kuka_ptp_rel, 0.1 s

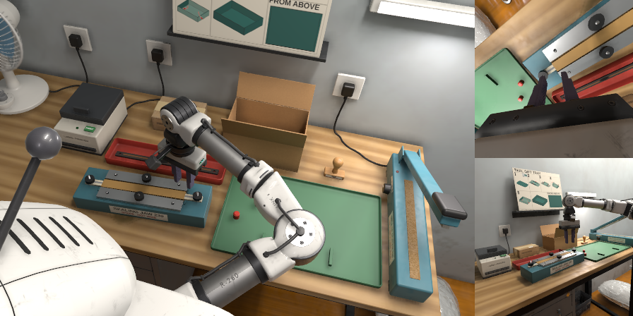R joints 53 103 -75 113 108 -98 79, 669 44 131, 0 0 -100, 27 96 0, 29. Torso joints 505. Base. Camera 58 -219 945, 66 14 -74, 26 -97 5

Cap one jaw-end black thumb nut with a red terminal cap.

PTP_REL {A1 1.90, A2 -0.93, A3 -0.04, A4 -1.37, A5 -1.11, A6 -0.69, A7 -3.39}
